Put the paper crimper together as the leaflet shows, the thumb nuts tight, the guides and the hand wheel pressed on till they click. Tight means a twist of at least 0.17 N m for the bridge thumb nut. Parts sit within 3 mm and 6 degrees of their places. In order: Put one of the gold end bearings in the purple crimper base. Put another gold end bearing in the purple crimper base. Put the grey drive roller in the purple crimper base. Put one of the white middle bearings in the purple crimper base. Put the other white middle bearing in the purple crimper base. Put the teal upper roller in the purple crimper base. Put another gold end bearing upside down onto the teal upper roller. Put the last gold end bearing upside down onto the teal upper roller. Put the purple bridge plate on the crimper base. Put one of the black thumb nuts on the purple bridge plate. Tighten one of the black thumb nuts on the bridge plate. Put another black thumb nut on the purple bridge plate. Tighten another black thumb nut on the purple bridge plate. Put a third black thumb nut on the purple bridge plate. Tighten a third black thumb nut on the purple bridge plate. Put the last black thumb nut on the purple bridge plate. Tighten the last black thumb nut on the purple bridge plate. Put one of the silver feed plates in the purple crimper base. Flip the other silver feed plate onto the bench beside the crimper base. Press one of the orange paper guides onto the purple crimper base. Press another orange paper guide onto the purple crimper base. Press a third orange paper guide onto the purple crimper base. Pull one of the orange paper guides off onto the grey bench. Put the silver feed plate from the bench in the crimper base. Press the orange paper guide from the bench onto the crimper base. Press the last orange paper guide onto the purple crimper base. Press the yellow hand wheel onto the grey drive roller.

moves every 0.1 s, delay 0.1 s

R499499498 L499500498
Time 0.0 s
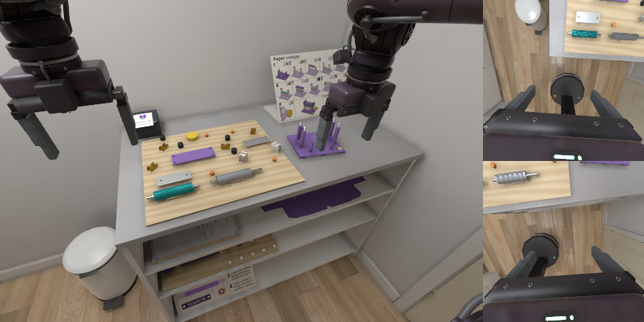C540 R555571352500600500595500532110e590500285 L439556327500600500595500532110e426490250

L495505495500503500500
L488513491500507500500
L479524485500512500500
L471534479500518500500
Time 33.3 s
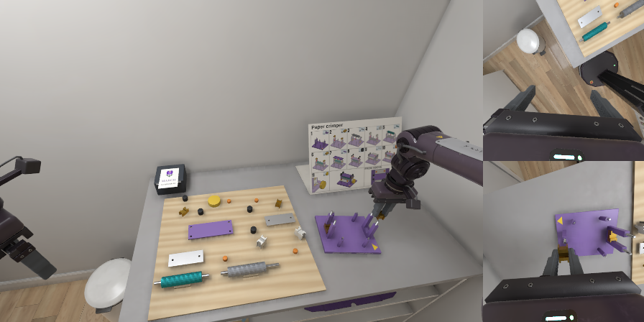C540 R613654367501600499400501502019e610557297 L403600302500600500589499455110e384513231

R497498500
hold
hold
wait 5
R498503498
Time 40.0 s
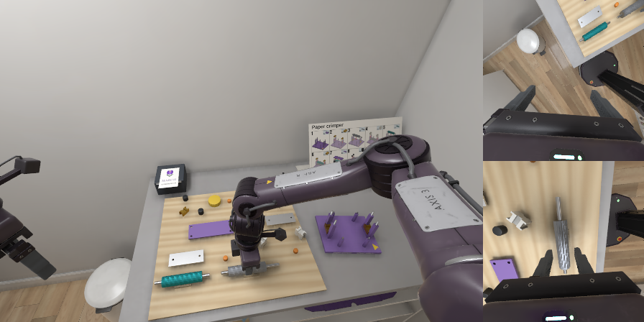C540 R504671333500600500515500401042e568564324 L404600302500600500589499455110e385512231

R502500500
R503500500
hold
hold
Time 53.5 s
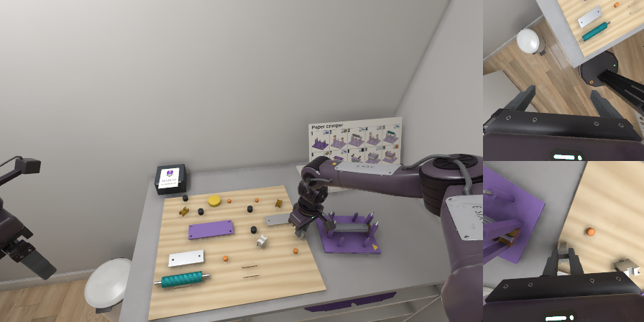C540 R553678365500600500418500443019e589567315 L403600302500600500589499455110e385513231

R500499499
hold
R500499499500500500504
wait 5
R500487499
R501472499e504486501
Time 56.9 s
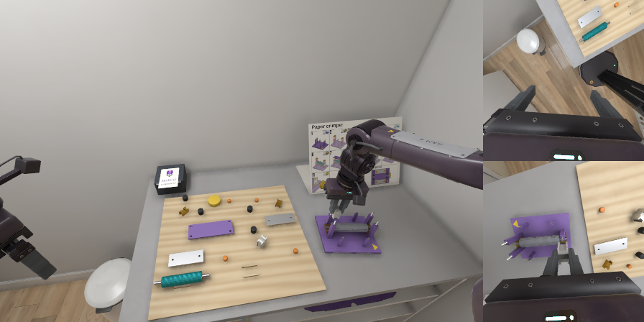C540 R577651367500600500400500502019e605557304 L403600302500600500589499455110e385513231

R499509498501500500500
R499507498
R500506498e496499504
R500503499
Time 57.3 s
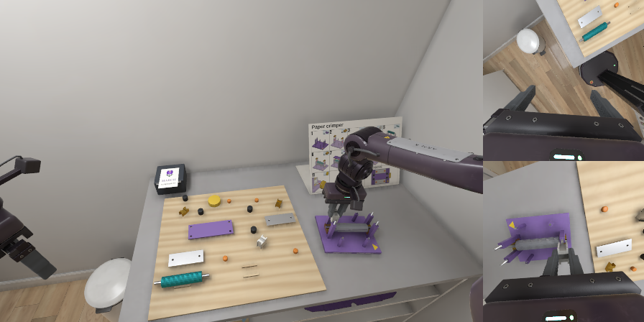C540 R577656367500600500400500503019e605558304 L403600302500600500589499455110e385513231

R499501499
R499501499
R499502499
hold
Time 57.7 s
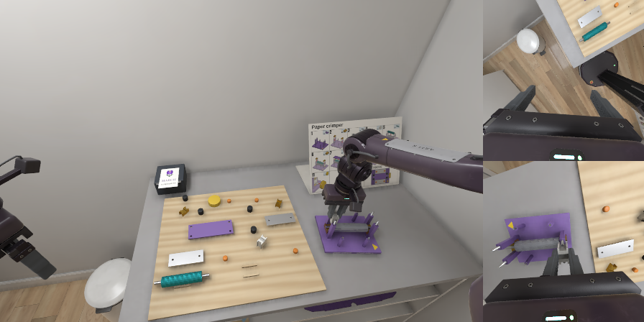C540 R577657368500600500400500503019e604558305 L403600302500600500589499455110e385513231

hold
hold
R500501499
R500501499500499500500
hold
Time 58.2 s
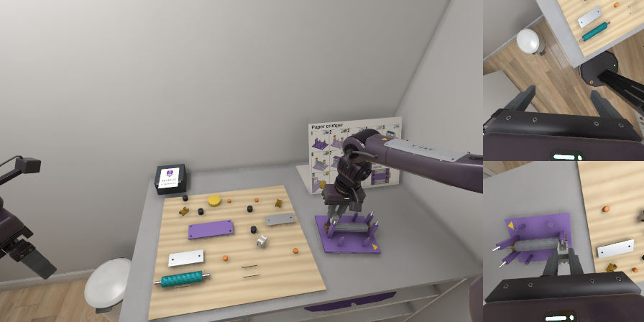C540 R577657368500600500400500502019e604558305 L403600302500600500589499455110e385513232

R501501499
hold
R500501498
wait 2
R500502499
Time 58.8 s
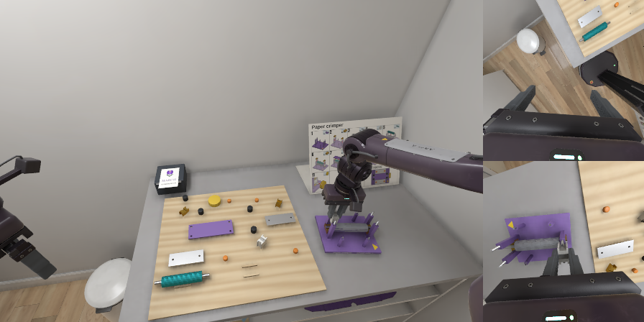C540 R577657368500600500400500502019e604558305 L403600302500600500589499455110e385513231

hold
hold
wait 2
R500501499501501500500
hold
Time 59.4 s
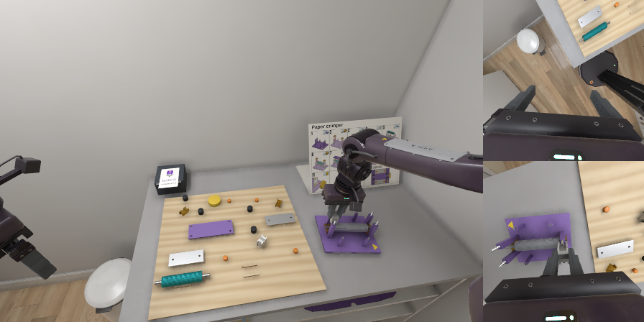C540 R577657368500600500400500502019e604558305 L403600302500600500589499455110e385513232

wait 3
R499501498
R500501498
hold
hold
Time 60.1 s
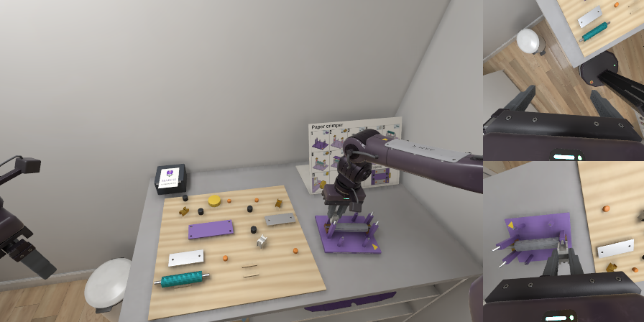C540 R577657368500600501400500503019e604558305 L403600302500600500589499455110e385513231

R501501498
hold
hold
R501501499
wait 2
R500500499
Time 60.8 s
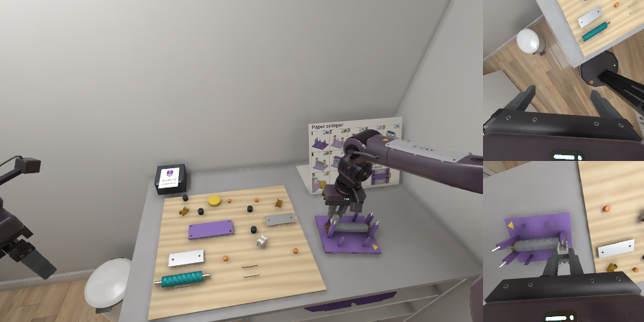C540 R578657368500600501400500503019e604558305 L403600302500600500589499455110e385513231

R499500498
hold
hold
hold
R499507499
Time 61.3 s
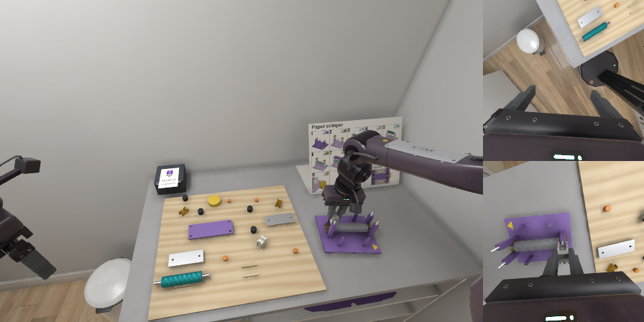C540 R577658368500600501400500503019e604558304 L403600302500600500589499455110e384513231

R499515499
R499519498
R499518498
R500515499
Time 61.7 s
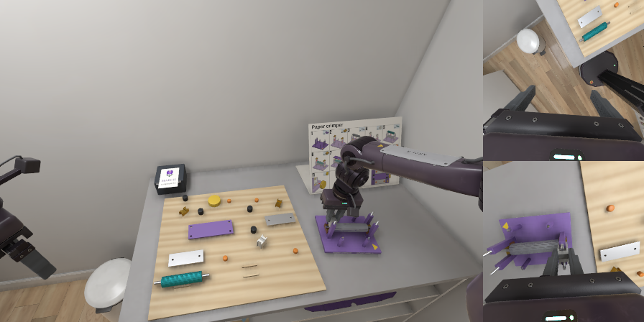C540 R577664368500600501400500503019e603560306 L403600302500600500589499455110e385513231

R500510498
R499504498
hold
hold
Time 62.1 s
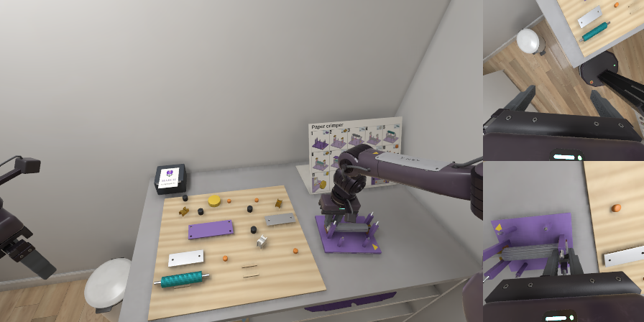C540 R577669367500600501400500503019e601562306 L403600302500600500589499455110e385513231

R500499499500500500510
hold
hold
hold
hold
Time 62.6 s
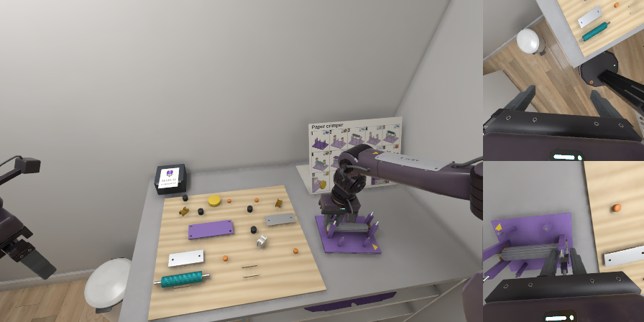C540 R577669368500600501400500503029e601562307 L403600302500600500589499455110e385513231

hold
R499492498
R499480498
R499465499
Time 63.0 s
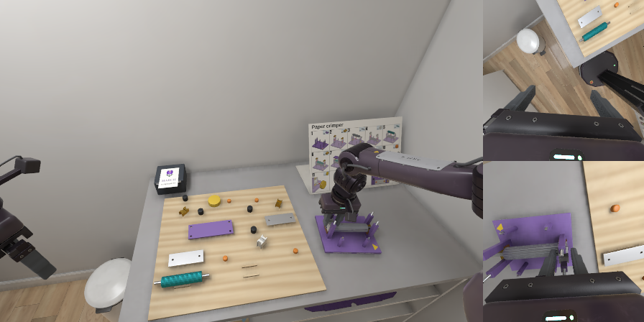C540 R577666367500600501400500503029e602562306 L403600302500600500589499455110e384513231

R497452498
R485456496500504500500
R464474492500511500500
R449490490499517500500e484498515
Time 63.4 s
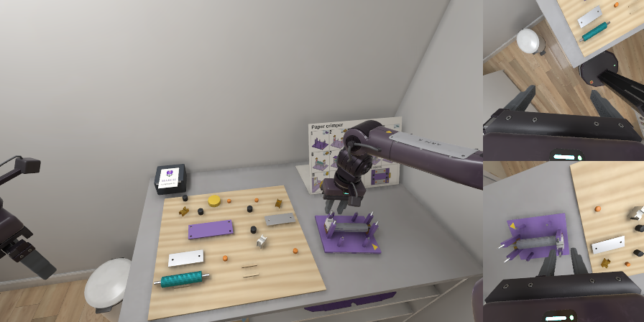C540 R573649367500600501400500508029e605556303 L403600302500600500589500455110e384513231

R443498489499519500500e478499520
R442503489499519500503
R444509488499518500500
R447515488500517500500
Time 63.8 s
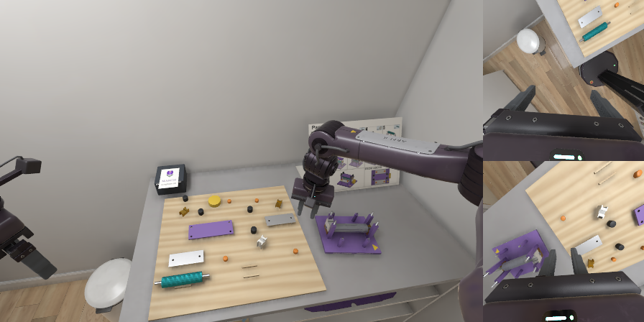C540 R548650362500600500406500535029e598557310 L403600302500600500589499455110e385513231

R450521489500516501500
R452527489500515501500
R456532491500514500500
R464531493500512500500
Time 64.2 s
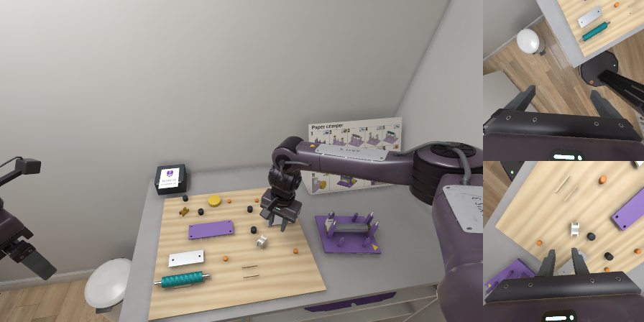C540 R526660358500600500417500556032e585563318 L404600302500600500589499455110e385513231

R477526495501507501500
R490517496501503501500
R498507498
R501501499
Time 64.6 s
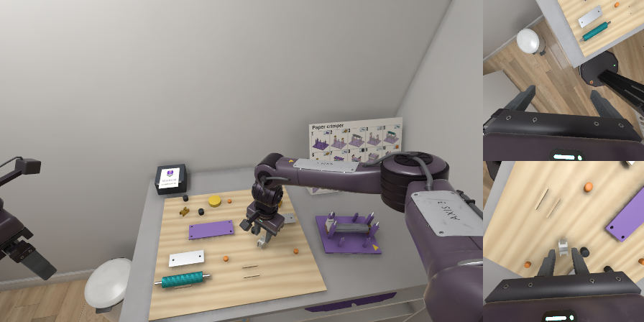C540 R518670356500600500423500564032e576570320 L404600302501600500589499455110e385513231

R501500499500500500500
hold
R500499499
R500503499
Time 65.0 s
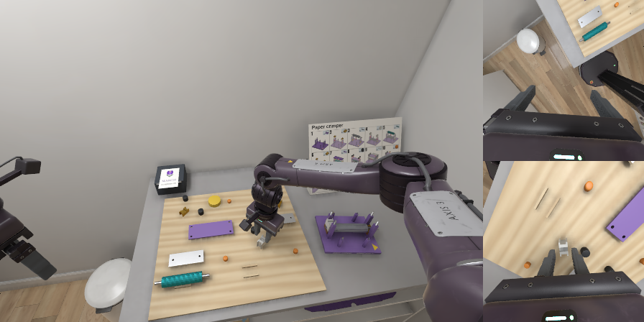C540 R518671357500600500423500564032e575570321 L404600302500600500589499455110e385513231

R501511499
R502516499500499500500e491505502
R502516499
R501511500
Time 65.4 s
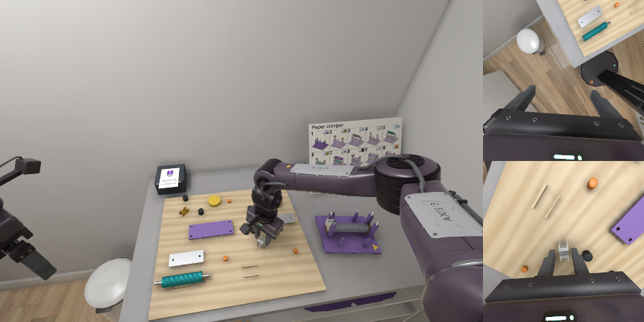C540 R518676357500600500423500563032e573572321 L404600302500600500589499455110e385513231

R501505499
hold
hold
R501499499500500500480
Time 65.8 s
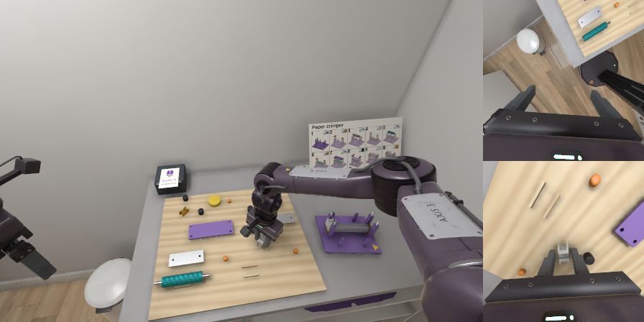C540 R518678357500600500423500563032e573573321 L404600302500600500589499455110e385513231

hold
hold
hold
hold
hold
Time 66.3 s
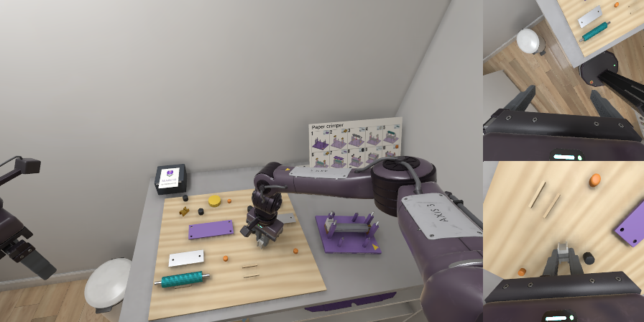C540 R518678357500600500423500563019e573573321 L404600302500600500589499455110e385513231

hold
R500499499500500500504
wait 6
R501486499
R503471499
R512459500500498500500
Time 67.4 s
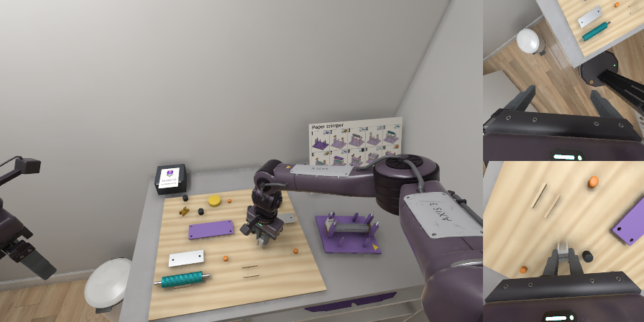C540 R518674357500600500423500563019e573572321 L404600302501600500589499455110e385513231

R524454501500496500500
R538459503500493500500
R548468504499490500500
R553473505499489500500
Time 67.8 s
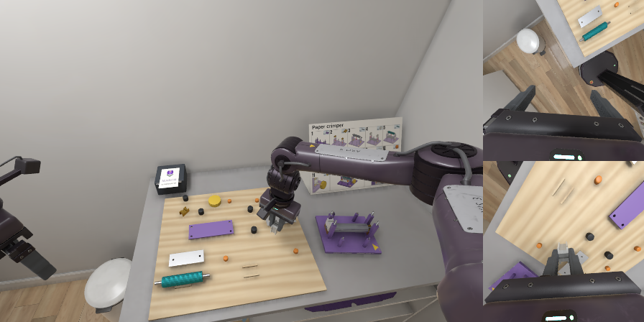C540 R531656358500600500418500557019e585563318 L404600302501600500589499455110e385513231

R555476505500489500500
R556480505500490500500e528484480
R556484505500490500500e522483482 Le501500504
R557488506500488499500e518490483
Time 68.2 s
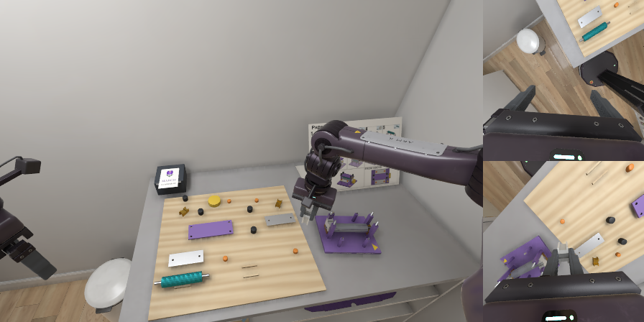C540 R554647361499600500410499543019e599557309 L403600302500600500589499455110e384513231

R558491505500487499500e517496483
R558494505500488500500e515499485
R559497506500488500500e512500488
R559499505500488499500e507499491
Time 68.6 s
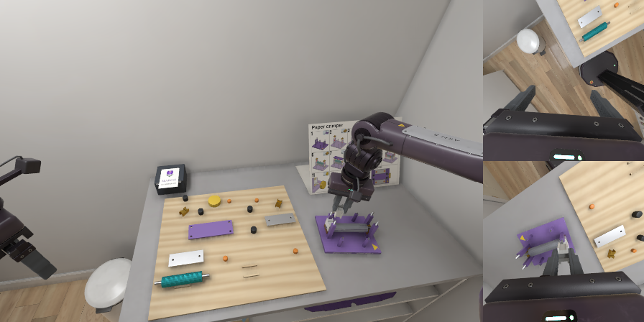C540 R580644364499600499403499525019e608554300 L403600302500600500589499455110e384513231

R558499506501488499500
R556500506501487500500
R552504504500488500500
R534512502500493499500
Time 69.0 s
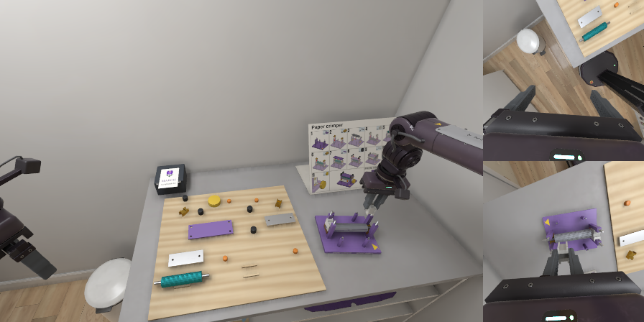C540 R606644367499600500400499507019e611554296 L403600302500600500589499455110e384513231

R515519500500497499500
R503514499
hold
hold
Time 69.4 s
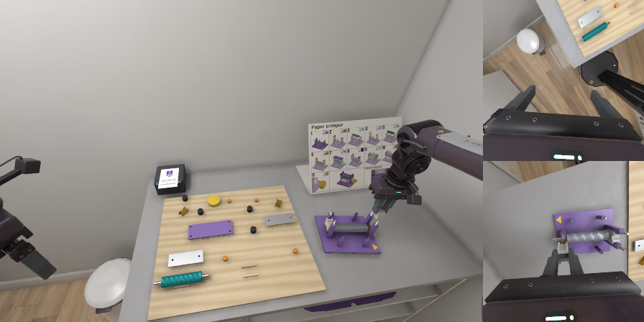C540 R612651367500600499400500502019e610556298 L403600302500600500589499455110e384513231

hold
hold
R500499499
hold
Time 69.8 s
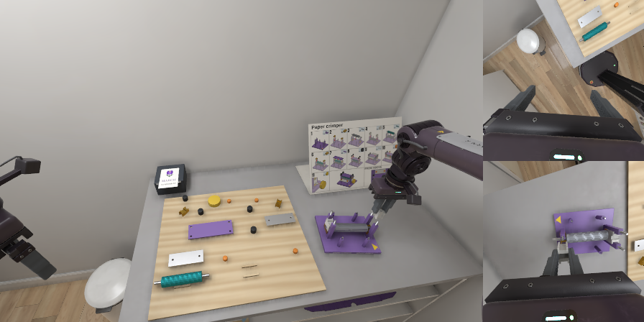C540 R612650367500600499400500502019e610556298 L403600302500600500589500455110e384513231

hold
hold
hold
hold
R499503498501500500500
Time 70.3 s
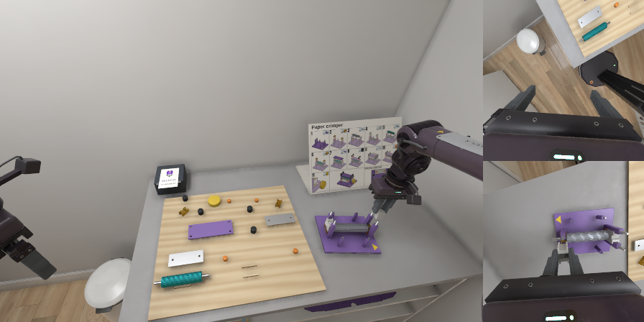C540 R612651367500600499400500502019e610556298 L403600302500600500589499455110e384513231

R498508497
R498509497
R499508498
R500507499
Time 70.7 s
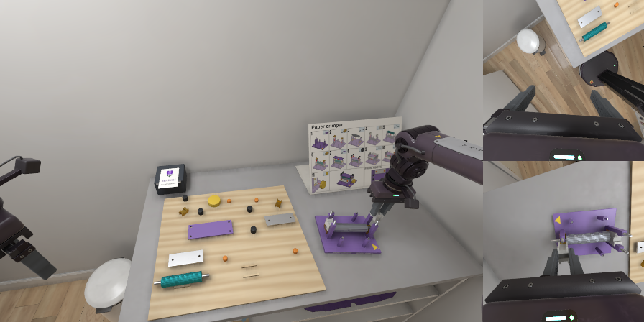C540 R612654367500600500400500502019e610556298 L403600302500600500589499455110e384513231

R499505499
R499503499
R500501498
R500501498
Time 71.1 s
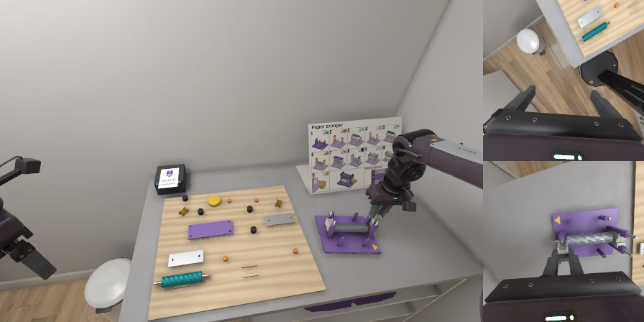C540 R612657367500600500400500502019e609557299 L403600302500600500589499455110e384513231

R499502498
hold
hold
hold
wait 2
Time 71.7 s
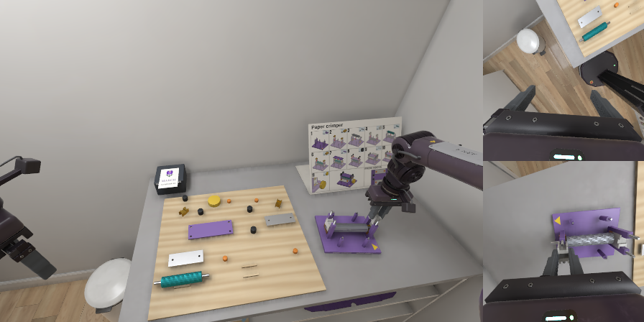C540 R612658367500600500400500502019e609558299 L403600302500600500589499455110e384513231

R498498498
hold
hold
R498506498
R498514498
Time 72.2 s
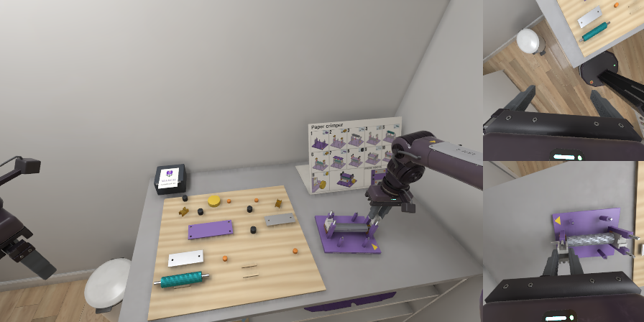C540 R612658367500600500400500502019e609558298 L403600302500600500589500455110e384513231

R498518498
R499519498
R499516498
R499511498
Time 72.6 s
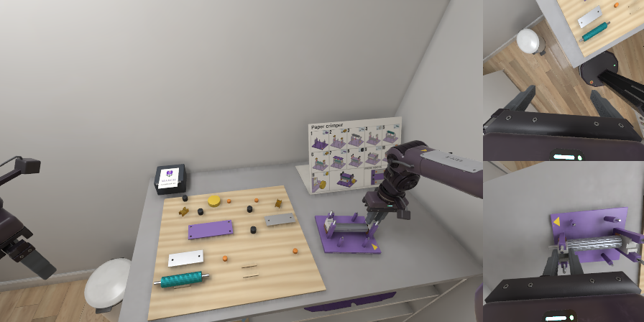C540 R612666367499600500400499502019e607560301 L403600302500600500589499455110e384513231

R498505498
hold
hold
R499499498500500500510
hold
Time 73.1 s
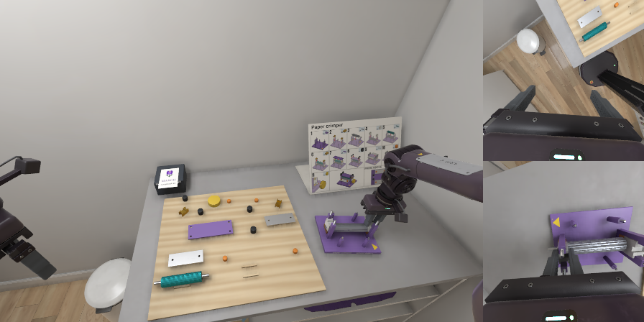C540 R612668367500600500400500502019e606562301 L403600302500600500589500455110e384513231

hold
hold
R500497498
R500488498
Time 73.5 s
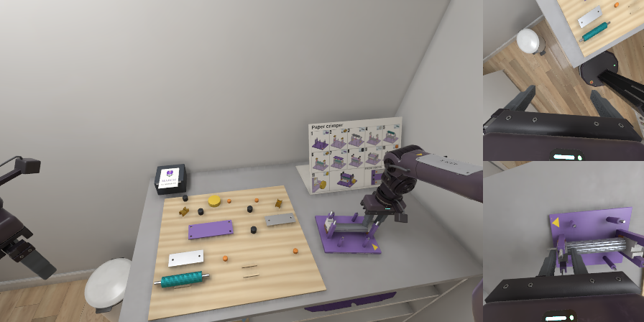C540 R612668367500600500400500502029e606562302 L403600302500600500589499455110e384513231

R499477499
R499467499
R499461498
R500466498
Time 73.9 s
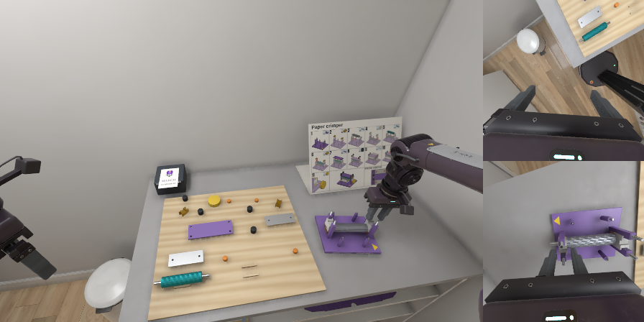C540 R612658367500600500400500502029e609559299 L403600302500600500589499455110e384513231

R499476498
R499488499
R499496499
hold
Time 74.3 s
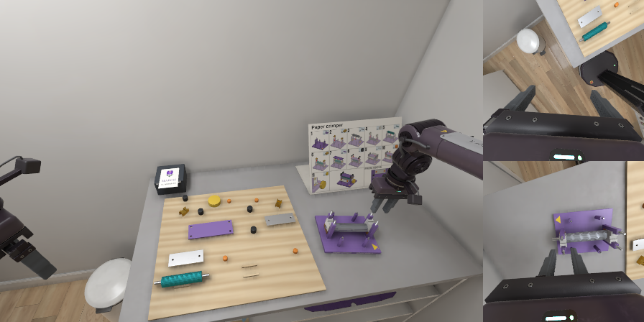C540 R612649367500600500400500502029e611556297 L403600302500600500589499455110e384513231

hold
B499501501
B492502511
B479504529
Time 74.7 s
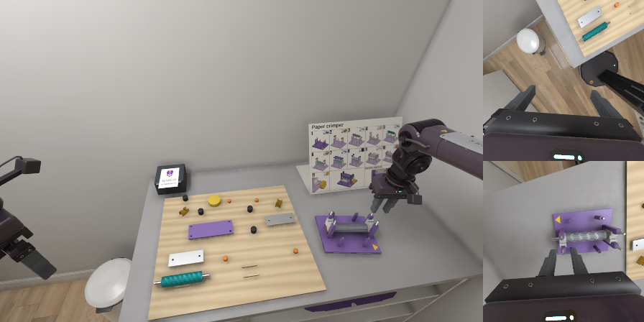C540 R612649367500600500400500502029e611556296 L403600302500600499589499455110e384513231

B467506544
B462507549
B467506544
B478504529
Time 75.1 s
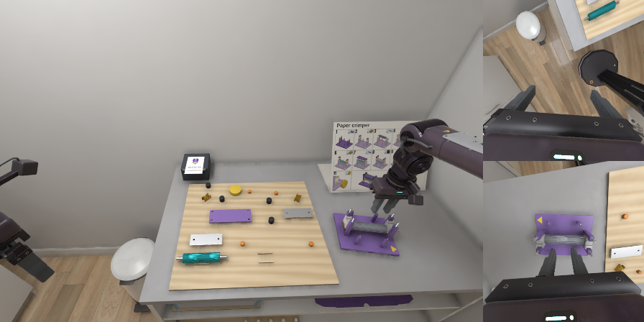C540 R612648366500600500400500502029e613556295 L403600301501600500589499455110e384513234

hold
hold
hold
hold
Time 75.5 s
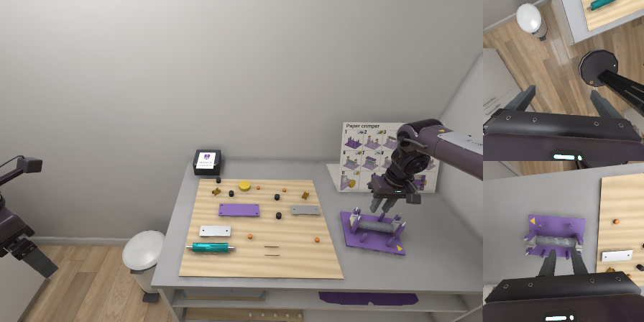C540 R612650368500600500400500502029e610556298 L403600303500600500589499455110e384513232

hold
hold
hold
hold
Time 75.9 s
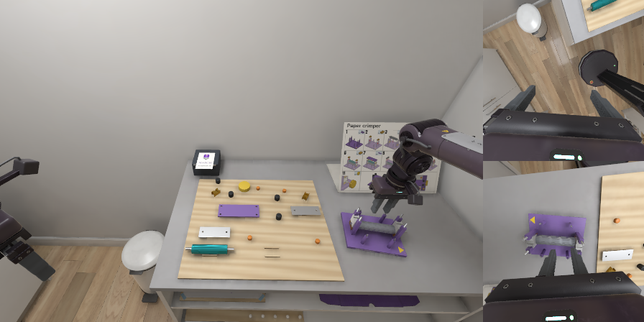C540 R612649367500600500400500502029e611556297 L403600302500600500589500455110e384513231

R500502503
hold
R496495498500501500500
R488485495500504500500
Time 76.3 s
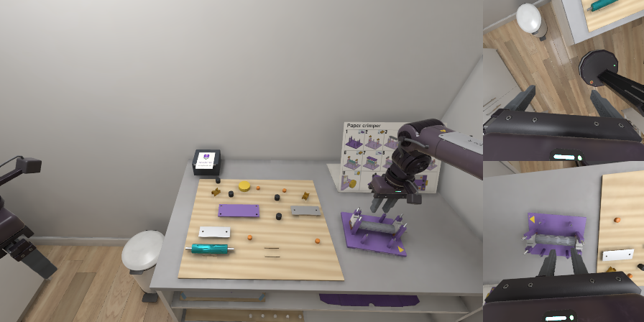C540 R612649367500600500400500502029e610556296 L403600302500600499589499455110e384513231

R475481493501508500500
R456488492500514500500
R443496493500518500503
R439500494500519500500
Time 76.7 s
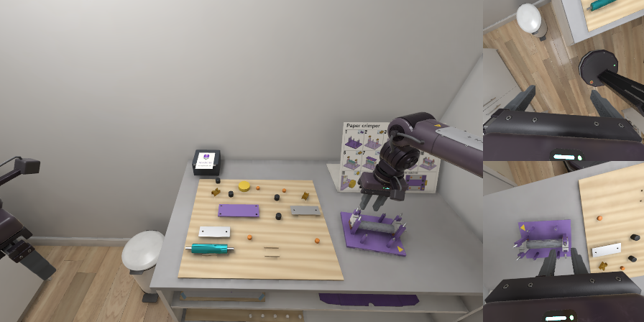C540 R597644366500600500402500518029e612555296 L403600302500600500589500455110e384513232

R439500493500520500504
R439499492500520500500
R439500491499520500506e480498522
R440501491499520500500e475495524
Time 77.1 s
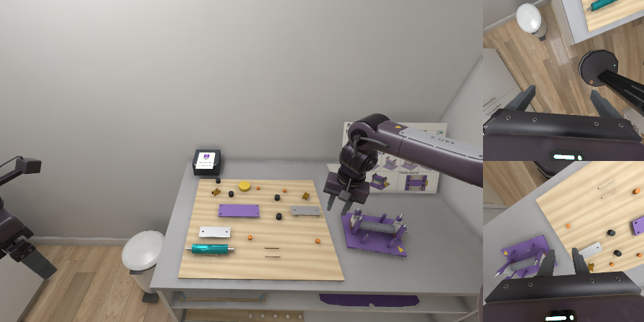C540 R571644363500600500411500546035e608556300 L403600302500600499589499455110e384513231

R439503492500520501500e473493525
R440506492500521501500e469495526 Le501498504
R440507492500521500500e465500526
R441509492500519500500e463506526
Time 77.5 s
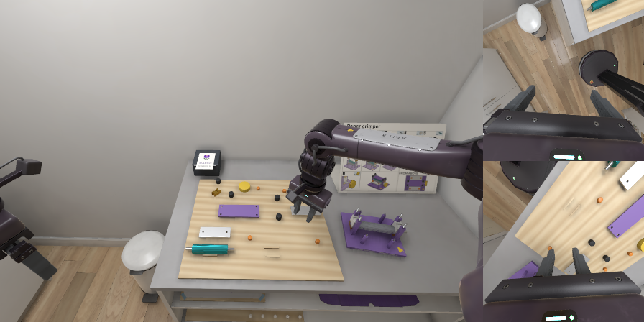C540 R544647360500600500430500571035e597554311 L403601302500600500589499455110e385513231

R441511492500519500504
R442513492500519500500
R442515492500519501505
R443517493500519501500
